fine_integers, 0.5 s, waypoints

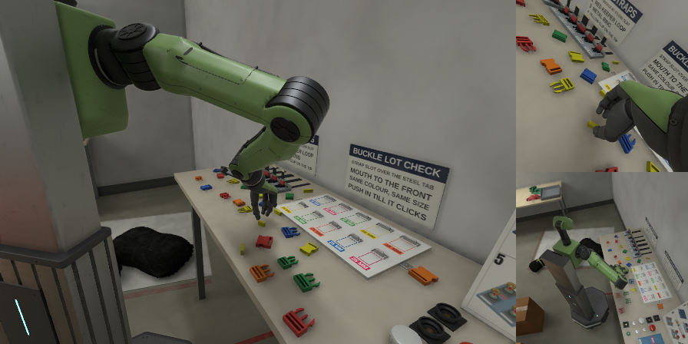R 288 -382 45, -2 -1 -100, 90 -43 -2, 24, tips 15 27 124, 24 66 125, 6 66 125, -10 40 66. Base. Camera -444 -516 439, 93 19 -32, 20 -98 1
28795,-38153,4482,-26526,-16724,313,2389,1486,2741,12405,2387,6632,12540,632,6629,12549,-989,4042,6574,0,0,0

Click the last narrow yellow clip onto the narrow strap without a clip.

28761,-38098,1731,-26391,-16987,-106,2393,1503,2735,12403,2385,6640,12538,630,6637,12546,-991,4041,6584,-16,0,2
